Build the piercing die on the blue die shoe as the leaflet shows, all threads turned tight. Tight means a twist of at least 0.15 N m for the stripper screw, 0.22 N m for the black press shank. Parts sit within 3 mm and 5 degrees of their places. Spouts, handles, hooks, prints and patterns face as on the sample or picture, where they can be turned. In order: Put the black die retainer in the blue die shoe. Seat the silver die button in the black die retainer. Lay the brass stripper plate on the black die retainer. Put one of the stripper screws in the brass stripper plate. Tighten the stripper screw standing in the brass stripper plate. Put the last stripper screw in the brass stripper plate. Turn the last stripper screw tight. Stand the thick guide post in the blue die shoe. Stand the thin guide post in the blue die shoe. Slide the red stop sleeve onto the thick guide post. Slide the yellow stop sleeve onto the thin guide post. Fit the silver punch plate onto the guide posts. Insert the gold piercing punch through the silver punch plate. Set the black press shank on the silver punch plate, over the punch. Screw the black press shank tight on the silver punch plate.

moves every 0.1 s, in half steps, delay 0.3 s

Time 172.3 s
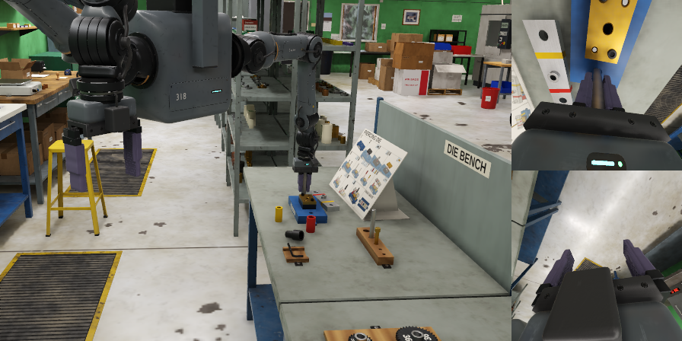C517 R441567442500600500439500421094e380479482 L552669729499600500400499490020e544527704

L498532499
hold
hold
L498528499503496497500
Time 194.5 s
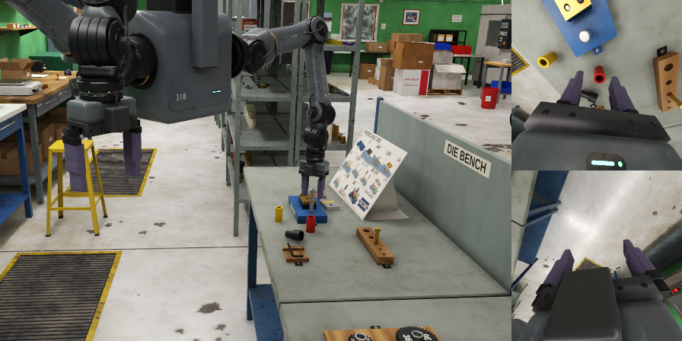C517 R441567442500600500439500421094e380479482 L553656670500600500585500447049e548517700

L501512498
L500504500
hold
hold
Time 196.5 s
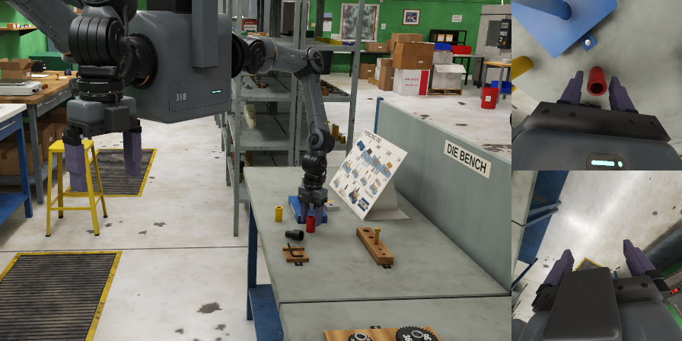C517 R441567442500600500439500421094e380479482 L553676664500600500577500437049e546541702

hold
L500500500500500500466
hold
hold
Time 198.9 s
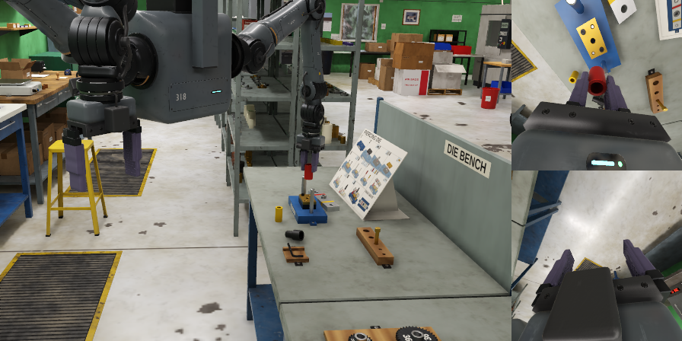C517 R441567442500600500439500421094e380479482 L552638702500600499588500452031e543493695

L499510578500494500500
L498516550500496500500
L499520523
L502514507
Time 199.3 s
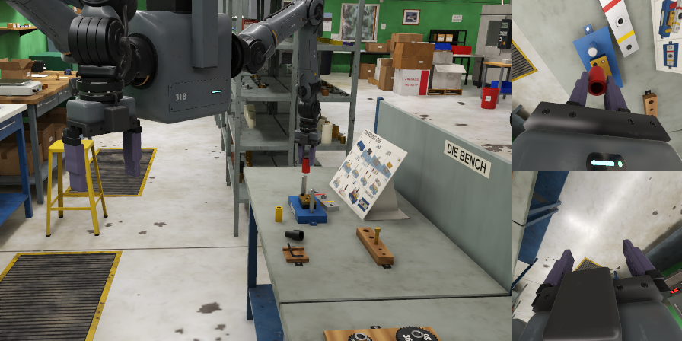C517 R441567442500600500439500421094e380479482 L552639721500600500590500457031e542497698

hold
hold
L500498500500498500500
hold
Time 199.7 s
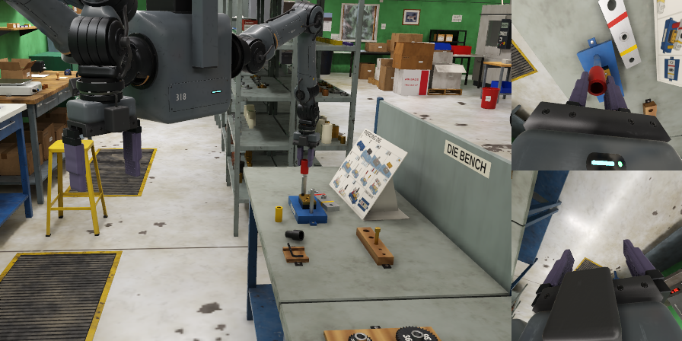C517 R441567442500600500439500421094e380479482 L552642728500600500591500458031e543502700

hold
hold
hold
hold
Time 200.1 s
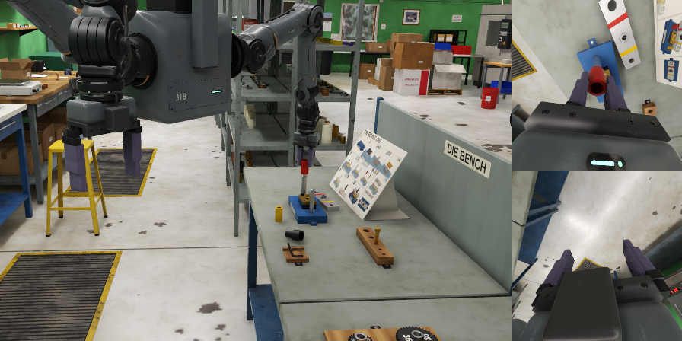C517 R441567442500600500439500421094e380479482 L552642728500600500591500459031e543502700

hold
L502496501
hold
L500498500
hold
L500500500
L500508500
L500514500
L500516500503500499500
L502516501
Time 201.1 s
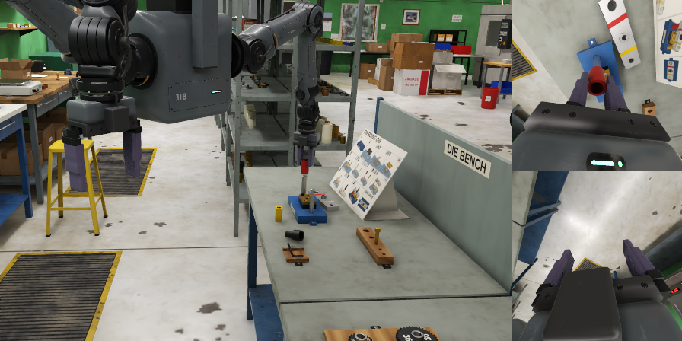C517 R441567442500600500439500421094e380479482 L552642728500600500591500459031e543502700

L502520501
L500526500
L500540500
L500552500
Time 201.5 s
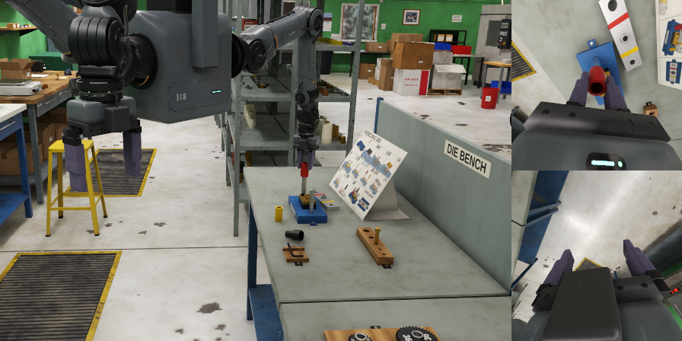C517 R441567442500600500439500421094e380479482 L552646728501600501591500459031e543505701

L500558500
L500558500
L500554500
L500546500
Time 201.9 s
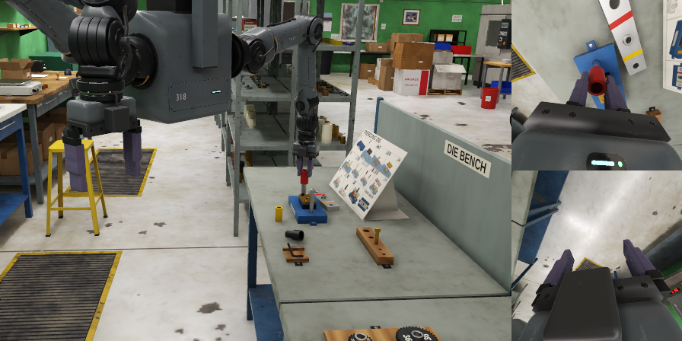C517 R441567442500600500439500421094e380479482 L552656728501600501591500459031e544516703

L500532500
L500520500
hold
L500502500
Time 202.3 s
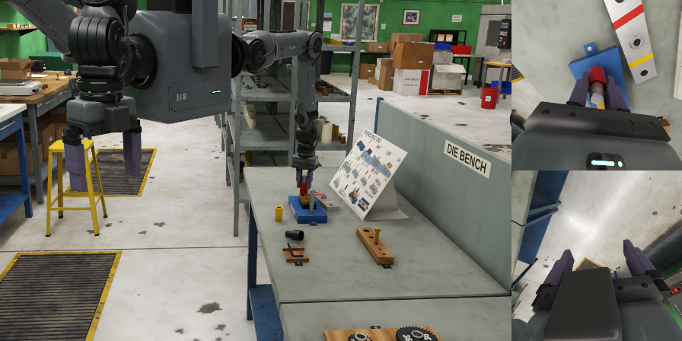C517 R441567442500600500439500421094e380479482 L552666728500600501591500459031e544524704

hold
hold
L500502500500500500515
hold
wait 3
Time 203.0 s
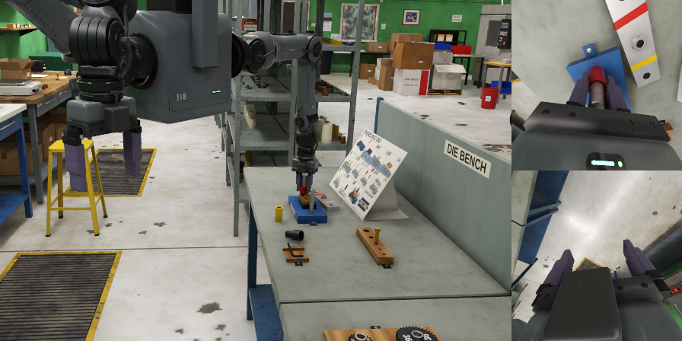C517 R441567442500600500439500421094e380479482 L552669728500600501591500459031e544527705

hold
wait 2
L500488500
L500470500
L499442502
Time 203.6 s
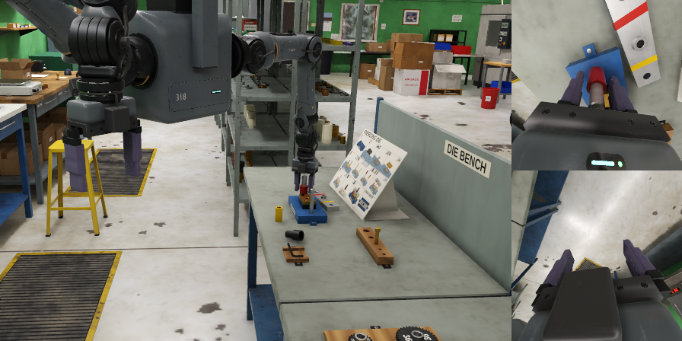C517 R441567442500600500439500421094e380479482 L552669728500600501591500459046e544527705

L498420499500502500497
L492420487498510499500
L481436468497520501500
L465474446499530502500
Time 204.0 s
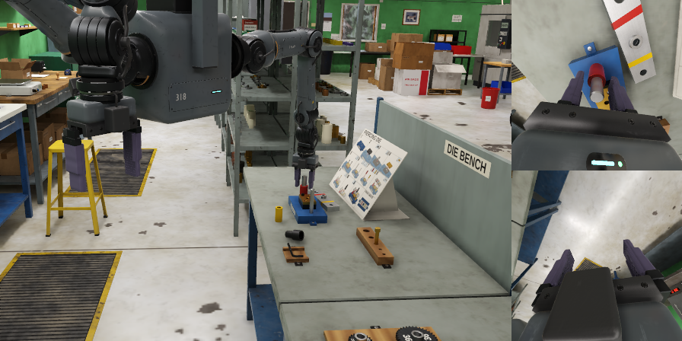C517 R441567442500600500439500421094e380479482 L552662728500600501591500459046e544520704

L456508430500536500500
L450526422498538499500
L450528422497538501500
L452528425499536502500
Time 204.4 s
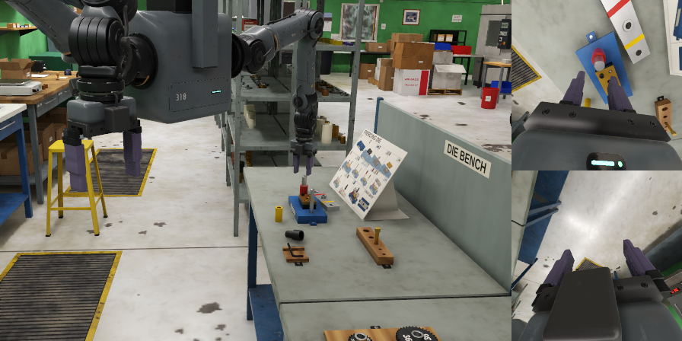C517 R441567442500600500439500421094e380479482 L547650720500600501583500444043e544507700

L452528423500536500500
L452528423500538500500
L453528427500536500500
L461528440500532500500
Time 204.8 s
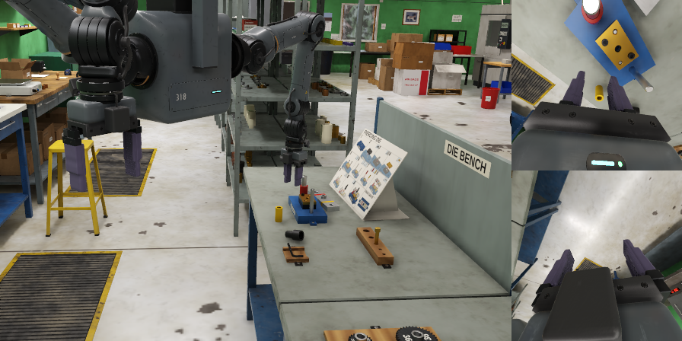C517 R441567442500600500439500421094e380479482 L537655705500600500566500425043e545510701

L471530454500526500500
L484526471500518500500
L493520489500510500500
L498510499
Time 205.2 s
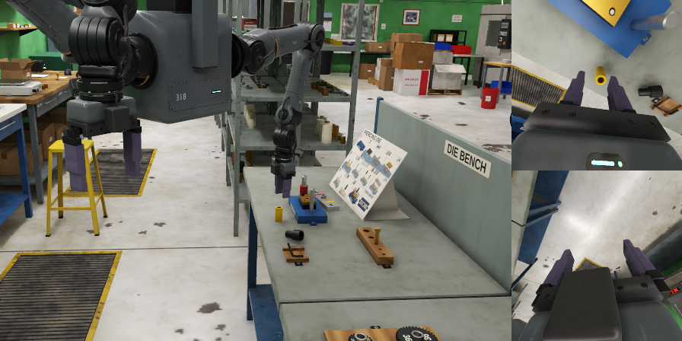C517 R441567442500600500439500421094e380479482 L527662688500600500541500409043e546521703

hold
hold
L500500500
hold
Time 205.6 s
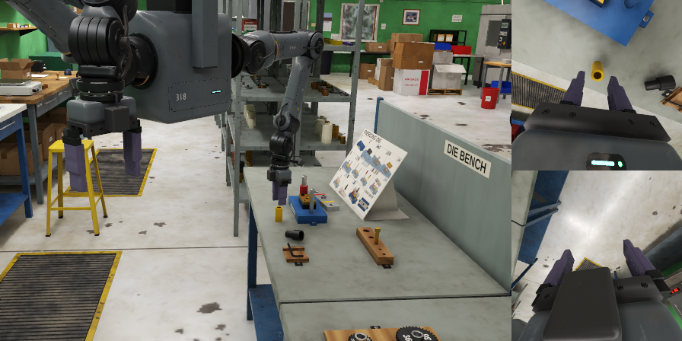C517 R441567442500600500439500421094e380479482 L525666686500600500535500406043e545524704

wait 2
L501512498
L501524498
L501536498499500502500
L501544498
L503536499
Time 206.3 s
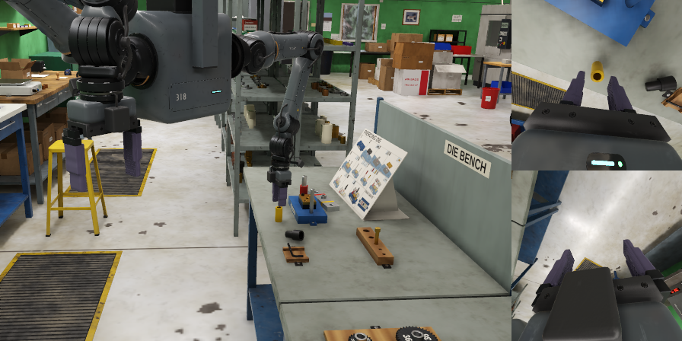C517 R441567442500600500439500421094e380479482 L525668685500600500535500406043e545527704

L500524500
L502512501
hold
hold
